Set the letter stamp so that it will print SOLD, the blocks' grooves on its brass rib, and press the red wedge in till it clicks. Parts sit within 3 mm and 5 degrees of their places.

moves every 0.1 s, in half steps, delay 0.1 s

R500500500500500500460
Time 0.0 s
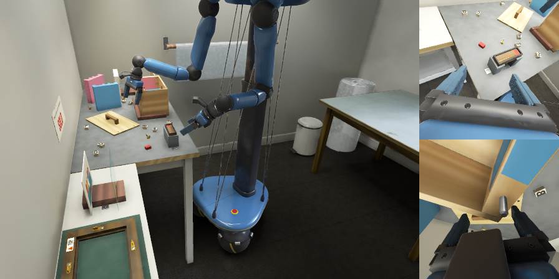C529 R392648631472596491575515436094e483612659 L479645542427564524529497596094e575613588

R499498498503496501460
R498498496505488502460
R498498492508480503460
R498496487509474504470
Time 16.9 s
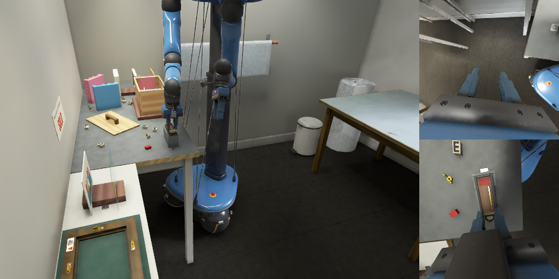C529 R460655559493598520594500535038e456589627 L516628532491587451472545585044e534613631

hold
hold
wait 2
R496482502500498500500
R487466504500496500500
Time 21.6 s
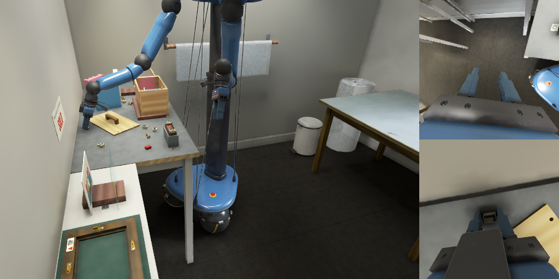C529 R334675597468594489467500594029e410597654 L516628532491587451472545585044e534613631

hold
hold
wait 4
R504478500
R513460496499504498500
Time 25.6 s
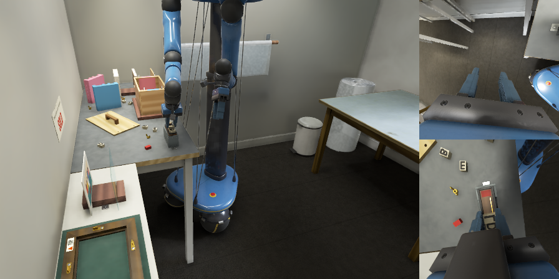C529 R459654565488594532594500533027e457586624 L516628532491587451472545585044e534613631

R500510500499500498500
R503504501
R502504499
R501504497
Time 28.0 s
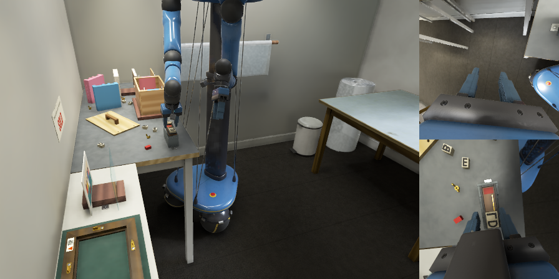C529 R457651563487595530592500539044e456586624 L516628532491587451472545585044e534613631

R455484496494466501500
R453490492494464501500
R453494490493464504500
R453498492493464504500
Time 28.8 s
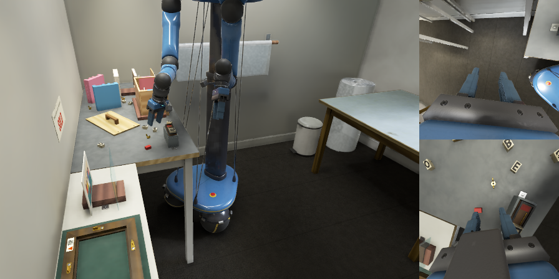C529 R437649560474596510560508580044e451594633 L516628532491587451472545585044e534613631

R453504495496464504500
R453504492496464504500
R453504492496464504500
R454504494496464504500
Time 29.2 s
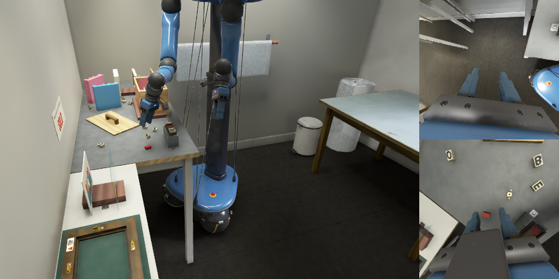C529 R426649558469595498535513593044e448598638 L516628532491587451472545585044e534613631

R453504495496464506500
R453504496496464506500
R455504496496464506500
R453504495499464507500
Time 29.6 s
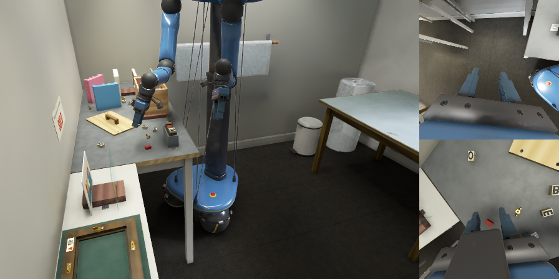C529 R416650557467594487507517598044e445601643 L516628532491587451472545585044e534613631

R454504494499464507500
R455504496497464508500
R453506496498464510500
R455504496500464509500
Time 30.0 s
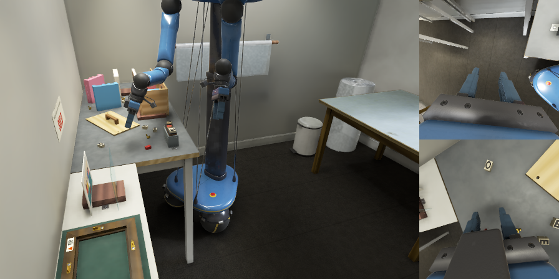C529 R404652556467591475475517595044e441604648 L516628532491587451472545585044e534613631

R455504496500464509500
R455506496500466509500
R456508497500466509500
R456506497498464510500
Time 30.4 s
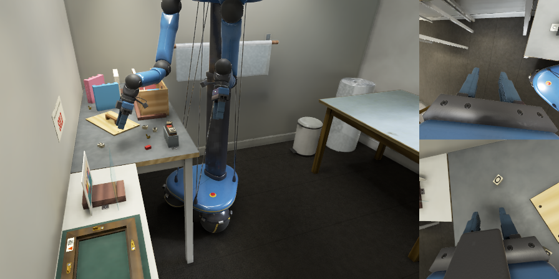C529 R395653555469589468452515587044e438604650 L516628532491587451472545585044e534613631

R456508497499464512500
R457510495499466512500
R457510495499466512500
R457512495499464512500
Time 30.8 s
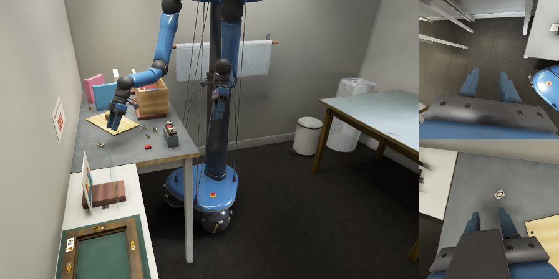C529 R385655554471586459430510570044e434604651 L516628532491587451472545585044e534613631

R456520493500464513500
R458526492500466513500
R461536488499470512500
R466548486500478509500
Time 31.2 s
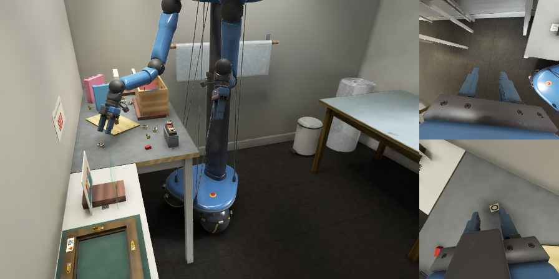C529 R375662551476584451411502546044e428602650 L516628532491587451472545585044e534613631

R479548486500488504500
R492540488
R499524494
R502506499
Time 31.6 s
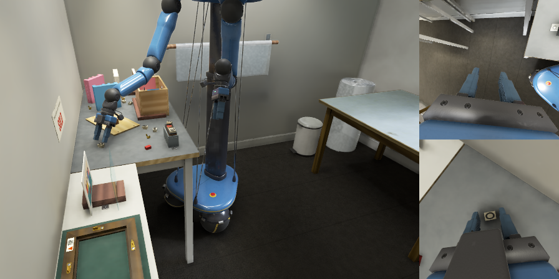C529 R371670549477583449409500542044e424598645 L515628532491587451472545585044e534613631

hold
hold
R498508496500498500500
R496518493
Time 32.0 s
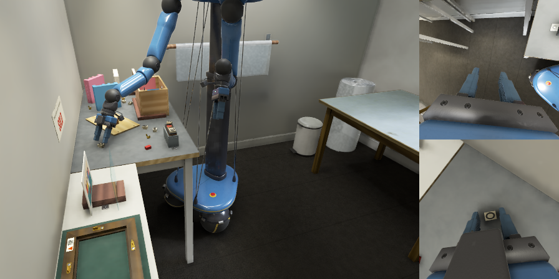C529 R372671549477583449409500542044e424598645 L516628532491587451472545585044e534613631

R495516494
R498512496
R499506498
hold
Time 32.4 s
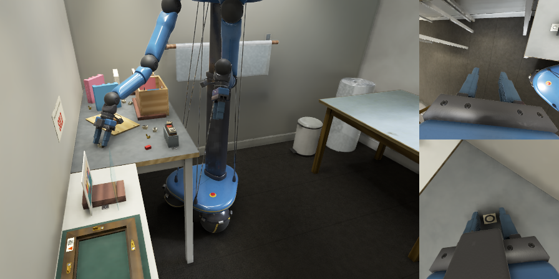C529 R371674547477583449409500541044e422595641 L515628532491587451472545585044e534613631

hold
R501500502500500500460
R500500500500500500460
R500500500500500500460
hold
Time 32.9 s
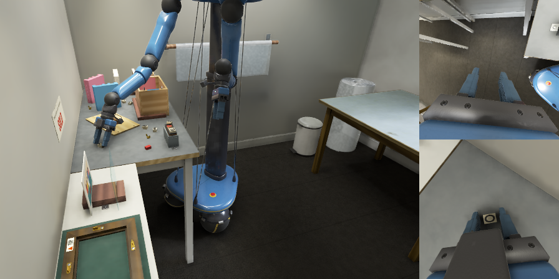C529 R371674548477583449409500541044e422595641 L516628532491587451472545585044e534613631

hold
R500498500500500500471
hold
hold
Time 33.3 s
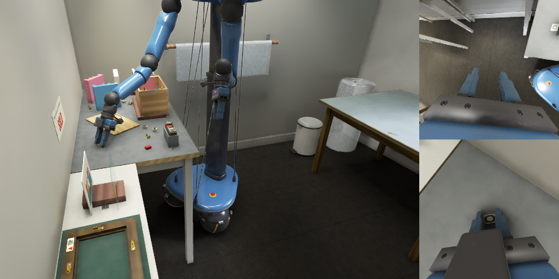C529 R371674548477583449409500541027e422595641 L516628532491587451472545585044e534613631

hold
R499480503
R496460511500506500500
R487454531503518496500
R477458552504528494500
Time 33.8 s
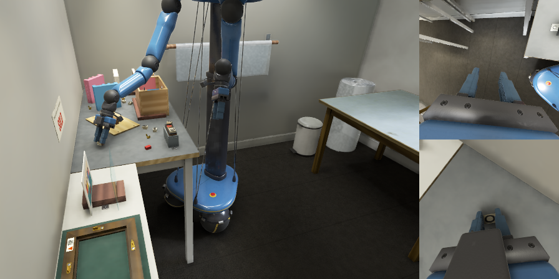C529 R370670549476583450410500543027e423597644 L515628532491587451472545585044e534613631

R472464561504534494500
R473472563504536494500
R476478559504534494500
R478480554504530496500
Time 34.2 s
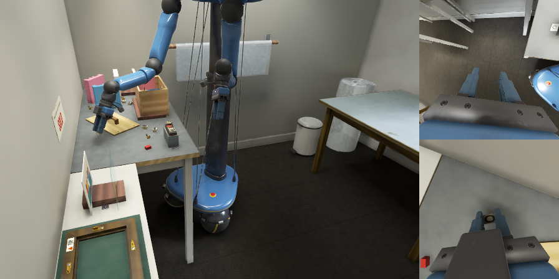C529 R365662561469586458423503563027e426603653 L516628532491587451472545585044e534613631

R483484542504524498500
R488490530502516499500
R495494516502508499500
R498498505
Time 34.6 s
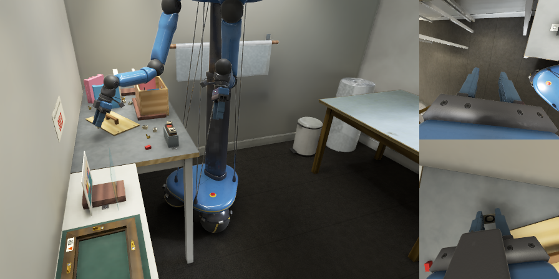C529 R361658571465587466436503577027e427605657 L516628532491587451472545585044e534613631

hold
hold
hold
B500503500
B500508500
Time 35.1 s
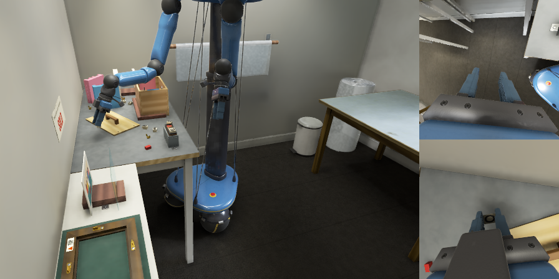C529 R361658572464588467436503577027e427605657 L516628532491587451472545585044e534613631

B501513500
R504498498500502500500 B502518500
B502524500
R503500496500500500500 B502529500
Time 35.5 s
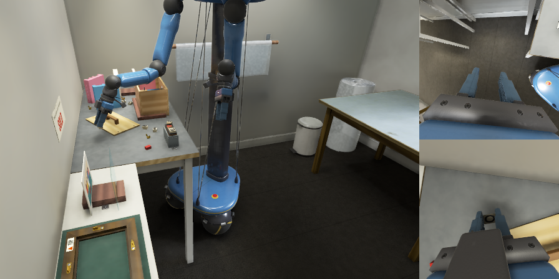C529 R365658567464588467437504578027e431605653 L520628528491587451472545585044e538613627

B502534500
R502498499 B502538500
B502542500
B503545500
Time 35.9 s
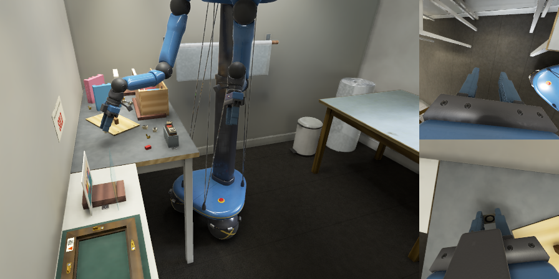C529 R377658556465588467437504578027e442605643 L531628516491587451472545585044e548613617

B503549500
B503552500
B503555500
B504557499
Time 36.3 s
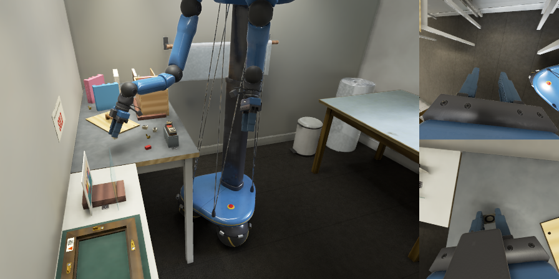C529 R393658540465588467437504578027e457605627 L548628501491587451472545585044e564613602

B504560499
B504561500
B504562500
B504562500
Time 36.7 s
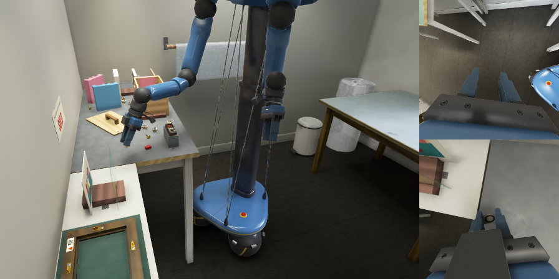C529 R412658521464588467437504578027e476605609 L567628482491587451472545585044e583613583

B504562500
B504562500
B504561500
B504560500
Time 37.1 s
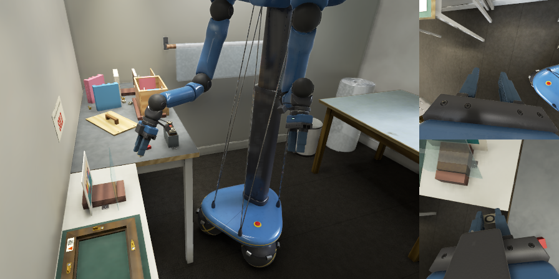C529 R432658502464588467437503578027e496605589 L587628462491587451472545585044e603613563

B503558500
B503556500
B503553500
B504551500
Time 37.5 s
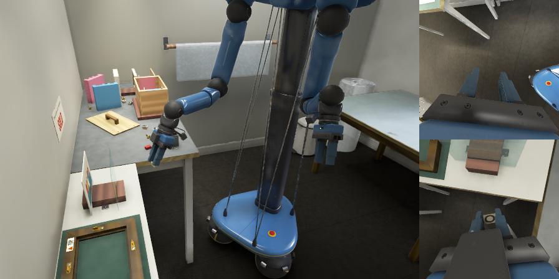C529 R451658483464588467437503578027e515605571 L606628443491587451472545585044e622613545

B503547500
B503543500
B502539500
B502535499
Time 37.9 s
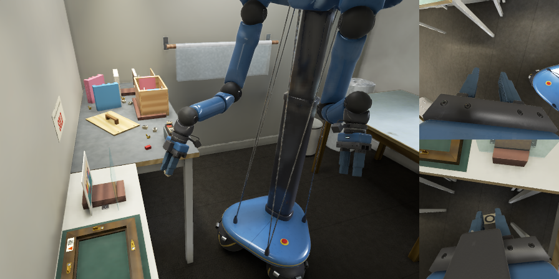C529 R466658469464588467437503578027e531605556 L620628429491587451472545585044e637613529

B502531499
B502526500
B501520501
B501515500
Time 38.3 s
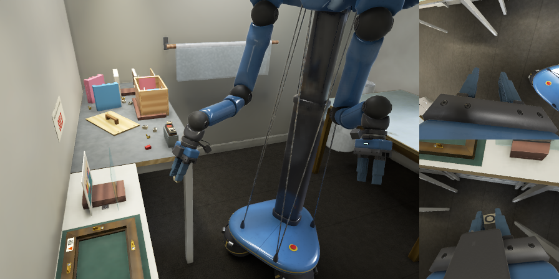C529 R476658459464588467437503578027e542605544 L630628419491587451472545585044e649613518

B501510500
hold
hold
hold
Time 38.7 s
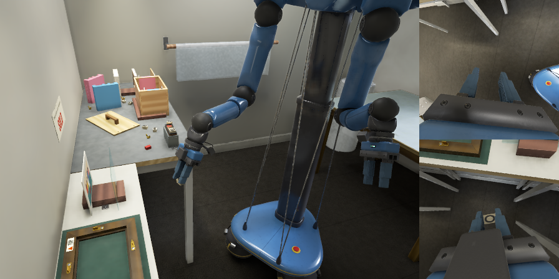C529 R478658457464588467437503578027e544605542 L632628417491587451472545585044e650613516

hold
hold
hold
hold
